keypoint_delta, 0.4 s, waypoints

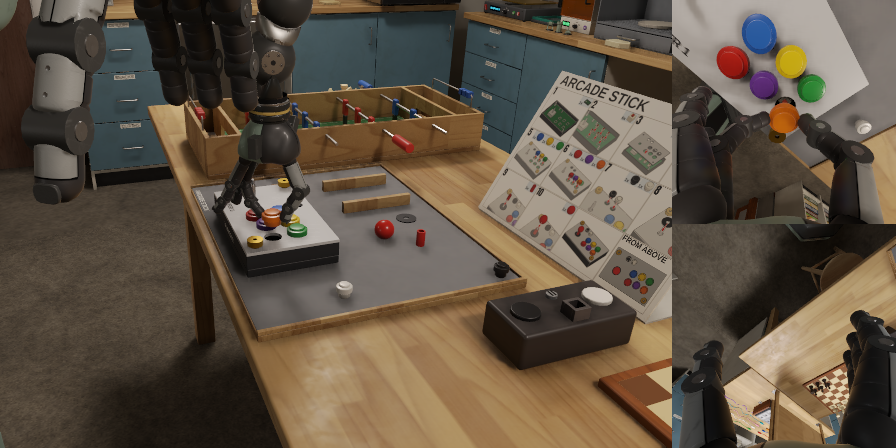R -93 90 310, 0 100 0, 23 0 97, 126, tips 0 -75 145, 23 74 147, 0 74 147, -23 74 147. L -91 405 883, 0 100 0, 92 0 -39, 27, tips 0 23 145, 23 -78 145, 0 -21 146, -23 -84 143. Base. Camera 507, 1 44 90, 100 -2 0

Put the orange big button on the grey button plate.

R500500500 L501506500486500506513500494t500488496i500500500m500518494r500495496 B500500500
